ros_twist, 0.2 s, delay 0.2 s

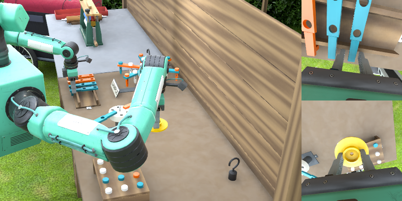R 439 -393 259, 1 0 -100, -50 -87 -1, 42. L 482 358 47, 0 0 -100, -34 -94 0, 34. Base. Camera -304 -1392 1038, 51 71 -49, 81 -58 1

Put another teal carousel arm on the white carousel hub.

right_twist: {linear: {x: 0.000, y: 0.000, z: 0.000}, angular: {x: 0.00, y: 0.00, z: 0.00}}
right_gripper: {position: 0.032}
left_twist: {linear: {x: -0.002, y: -0.005, z: 0.000}, angular: {x: 0.00, y: 0.00, z: 0.00}}
left_gripper: {position: 0.034}
cmd_vel: {linear: {x: 0.000, y: 0.000}, angular: {z: 0.00}}
